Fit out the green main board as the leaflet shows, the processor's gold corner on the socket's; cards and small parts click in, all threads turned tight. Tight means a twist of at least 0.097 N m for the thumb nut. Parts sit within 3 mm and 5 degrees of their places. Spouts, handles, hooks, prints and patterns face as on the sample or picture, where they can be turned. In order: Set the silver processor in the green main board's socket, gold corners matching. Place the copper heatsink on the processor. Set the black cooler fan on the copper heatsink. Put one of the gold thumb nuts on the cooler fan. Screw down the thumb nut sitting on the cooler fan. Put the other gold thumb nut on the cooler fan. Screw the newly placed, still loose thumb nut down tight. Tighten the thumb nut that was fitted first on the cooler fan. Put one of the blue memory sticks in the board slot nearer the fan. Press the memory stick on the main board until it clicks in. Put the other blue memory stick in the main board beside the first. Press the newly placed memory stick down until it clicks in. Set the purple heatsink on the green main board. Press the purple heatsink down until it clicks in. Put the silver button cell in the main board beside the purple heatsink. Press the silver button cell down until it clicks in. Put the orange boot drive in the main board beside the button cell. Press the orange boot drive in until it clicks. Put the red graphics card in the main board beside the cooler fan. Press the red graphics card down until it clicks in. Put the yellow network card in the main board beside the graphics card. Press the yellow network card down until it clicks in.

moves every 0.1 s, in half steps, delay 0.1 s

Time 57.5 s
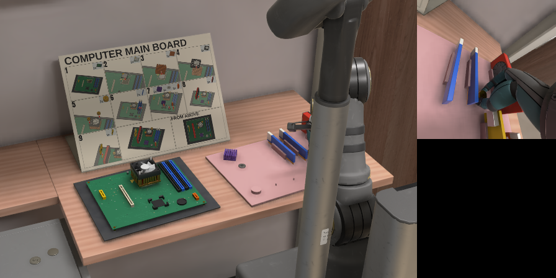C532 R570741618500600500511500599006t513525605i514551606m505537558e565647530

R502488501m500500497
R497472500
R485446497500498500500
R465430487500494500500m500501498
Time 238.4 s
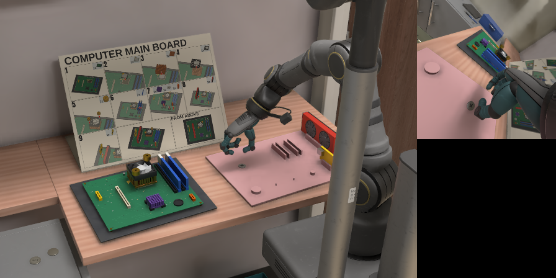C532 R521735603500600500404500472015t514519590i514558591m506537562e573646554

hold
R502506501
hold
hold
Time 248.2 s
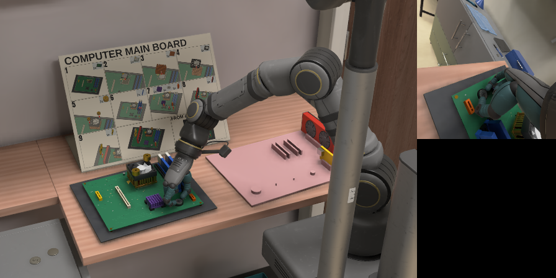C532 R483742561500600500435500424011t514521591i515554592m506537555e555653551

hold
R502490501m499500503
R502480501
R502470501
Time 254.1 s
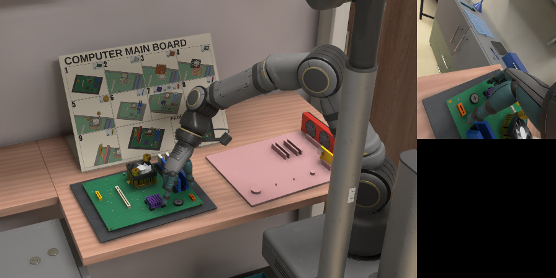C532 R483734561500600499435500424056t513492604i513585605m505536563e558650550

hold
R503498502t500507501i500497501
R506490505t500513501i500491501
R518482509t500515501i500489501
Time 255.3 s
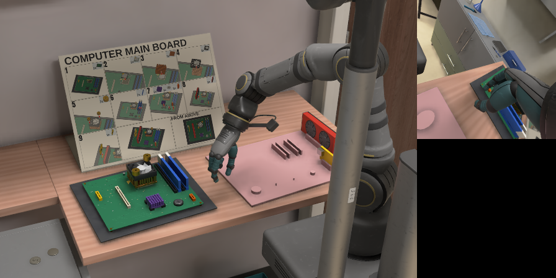C532 R512730573499600500428499430016t513519605i513560605m505536563e575644546

R635494556500514497500t500504500i500496500
R635494556500514497500t500504499i500496499m501500500
R635492556500514497500t501515496i502485496m500500498
R636492558500514500500t500501500i499500500m500499500
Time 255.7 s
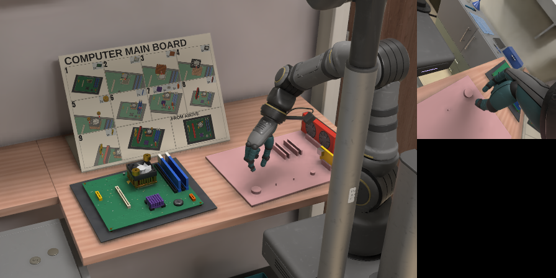C532 R534729583500600500423499437009t513524604i513554605m505537562e584643543

R636492558500514500500t500508498i500494498m500500499
R636494558501514498500t499494502i498506502m500500501
R636494558500516497500
R636492558500516497500
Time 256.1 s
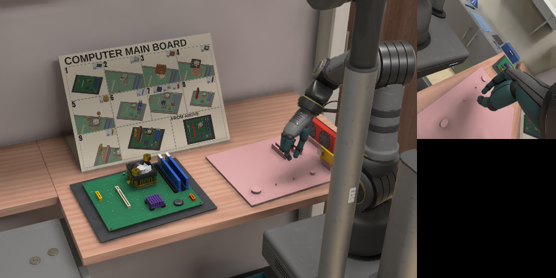C532 R556727592499600500418499443003t513528603i513551604m505536562e587643542

R636492558500516497500
R633494558501514498500i500501500
R627500556501510498500t500499500
R615506549501508498500e477518575
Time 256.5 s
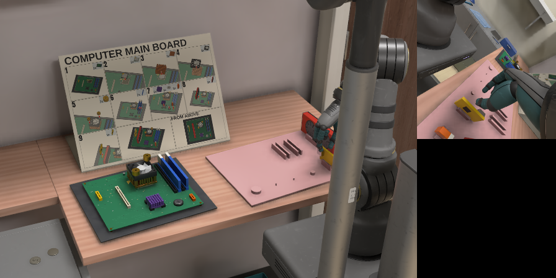C532 R577726601499600500413499451008t513524605i513554605m505537562e586643547

R584516537e480520567
R551522522
R523518509
R509510504
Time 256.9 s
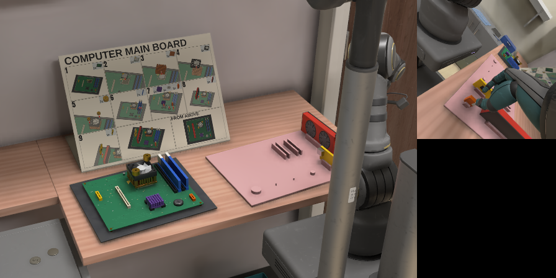C532 R591729606499600500412500453009t513524604i513554605m505537562e583646558

hold
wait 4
R497500500
hold
hold
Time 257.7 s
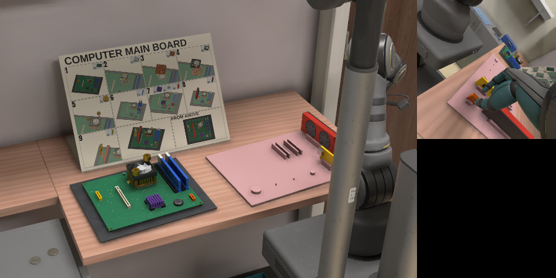C532 R591730607500600500412500453009t513524604i513554605m505537562e583647559

hold
hold
R502506501
R500512500
R500524500497502500500
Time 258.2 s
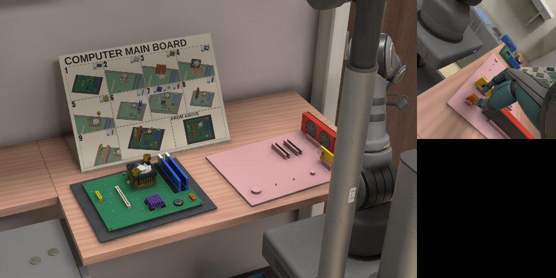C532 R591730607500600500412500453009t513524604i513554605m505537562e583647559

R499532502
R500532503
R500526503
hold
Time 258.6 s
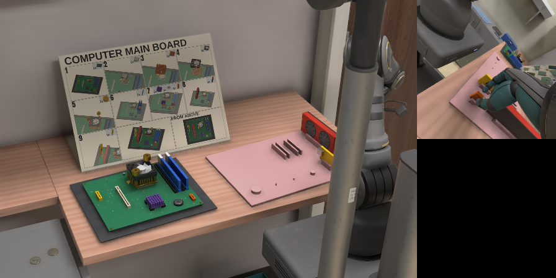C532 R591735607500600499411499454009t513524604i513554605m505537562e582648562

hold
hold
R500500500
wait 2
Rt500505500i500496500
hold
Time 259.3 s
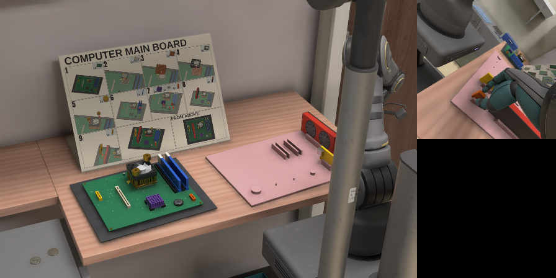C532 R591736607500600499411500454009t513524604i513554605m505537562e582648563

Rt500505500i500496500
Rt500505500i500496500
Rt500505500i501496500
Rt500505500i501495500
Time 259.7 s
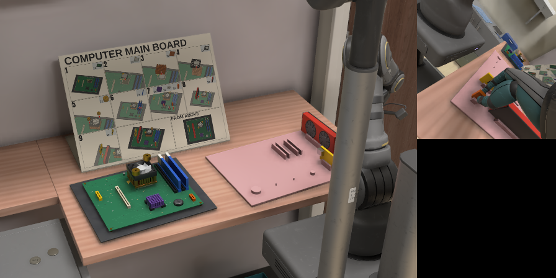C532 R591736607500600499411500454001t513530605i513549605m505537562e582648563

Rt500499500
Rt500504498i500496498
Rt501508497i501494497m500500497
hold
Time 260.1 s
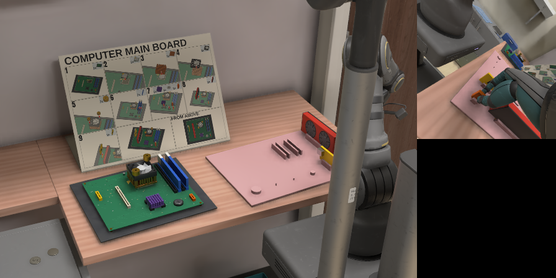C532 R591736607500600499411500454000t513530605i514547605m505537562e582648563

Rt501508498
Ri501494498m500500497
hold
Rm500500497
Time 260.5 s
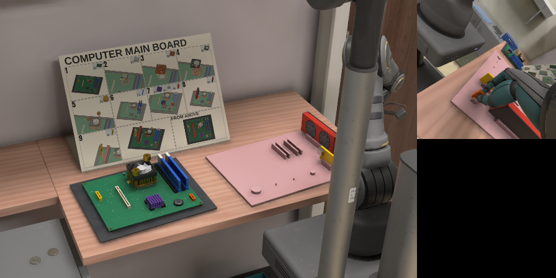C532 R591736607500600499411500454000t513532604i514548605m505537558e582648563

hold
Rm500500497
R500498500
R500486500
R500470500
R494440498
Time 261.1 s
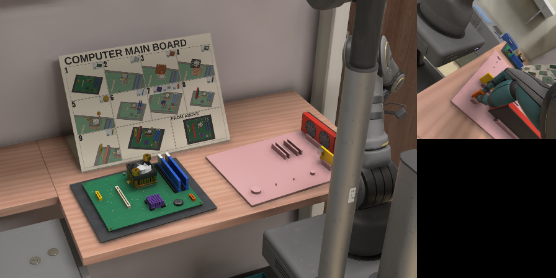C532 R591736607500600499411500454000t513532605i514548605m505537554e582648563

R482418494
R447422481
R412444465
R381474453500500500500
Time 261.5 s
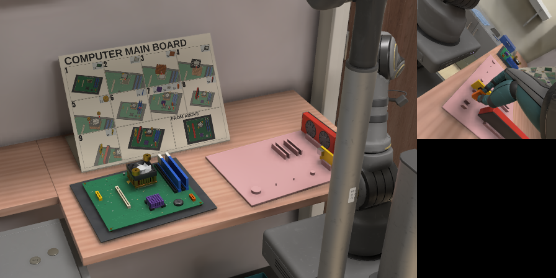C532 R588725606500600500411500454000t513532604i514548605m505537554e584645555

R369492446500502500500
R364502445
R364506445
R364508445
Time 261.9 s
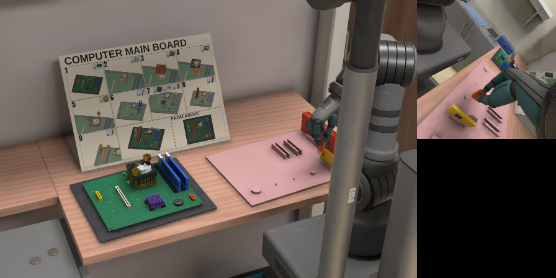C532 R568722597500600500411500454000t513532604i514548605m505537554e590643541

R364508445
R364508445
R363508447
R363508447499502502500
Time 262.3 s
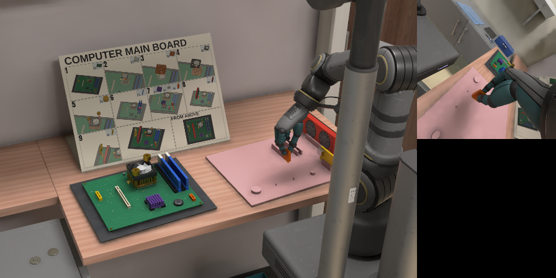C532 R546723588501600500411501454000t513532604i514548605m505537554e592643537

R363508447
R363508447
R363508447500502503500
R363510447
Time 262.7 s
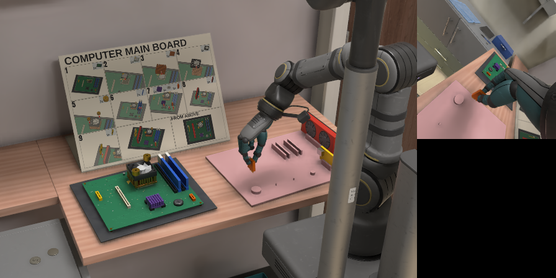C532 R524724579501600500411500455000t513532604i514548605m505537554e588643538

R365510448
R371512450
R383516454
R418522467
